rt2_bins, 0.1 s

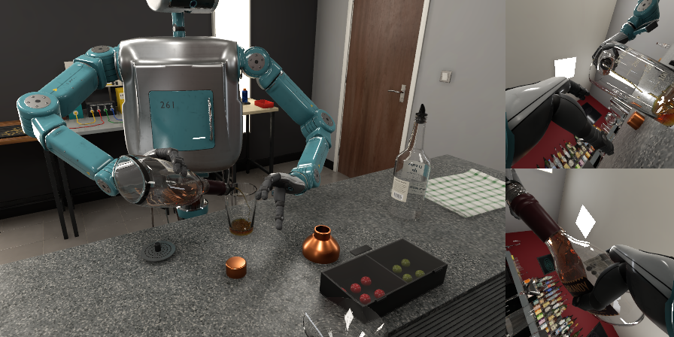R 605 13 209, 87 44 -22, -3 50 87, 61, tips 16 10 124, 21 85 126, 4 87 125. L 513 224 97, 81 -37 -45, -28 43 -86, 96, tips 15 12 123, 21 -106 124, 4 -106 125. Base. Camera 1238 104 496, -92 10 -37, 11 99 0

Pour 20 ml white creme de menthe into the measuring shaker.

0 128 128 128 128 128 128 132 128 128 128 128 128 128 128 128 128 128 128 128 128 128 128 0 128 128 128 128 128 128 128 128 128 128 128 128
